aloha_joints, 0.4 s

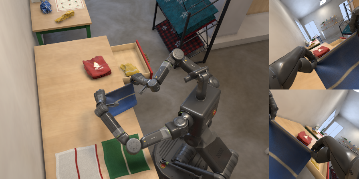R joints 121 -1 -97 98 46 -99 105, 545 92 987, 48 -8 -87, 86 -13 49, 0, tips 16 44 122, 22 56 125, 4 53 124, -13 51 122, -27 53 110. L joints 84 63 -60 78 125 -46 -36, 639 314 972, 32 -47 -82, -69 48 -54, 0, tips 15 -46 121, 20 -59 125, 4 -57 124, -12 -54 122, -28 -55 109. Torso joints 171. Base. Camera -104 1069 2383, 33 -52 -78, -80 -60 6
[1.473, 1.102, -1.043, 1.370, 2.174, -0.810, -0.631, 0.00, 0.015, -0.046, 0.121, 0.020, -0.059, 0.125, 0.004, -0.057, 0.124, -0.012, -0.054, 0.122, -0.028, -0.055, 0.109, 2.108, -0.020, -1.699, 1.711, 0.794, -1.733, 1.838, 0.00, 0.016, 0.044, 0.122, 0.022, 0.056, 0.125, 0.004, 0.053, 0.124, -0.013, 0.051, 0.122, -0.027, 0.053, 0.110, 0.171, 0.000, 0.000, 0.000]

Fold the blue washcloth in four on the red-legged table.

[1.473, 1.009, -1.066, 1.269, 2.131, -0.823, -0.643, 0.00, 0.017, -0.059, 0.116, 0.020, -0.046, 0.121, 0.004, -0.056, 0.123, -0.012, -0.054, 0.122, -0.028, -0.055, 0.109, 2.050, 0.011, -1.738, 1.674, 0.746, -1.662, 1.827, 0.00, 0.017, 0.057, 0.116, 0.021, 0.046, 0.121, 0.004, 0.051, 0.122, -0.013, 0.051, 0.122, -0.027, 0.053, 0.110, 0.172, 0.000, 0.000, 0.000]
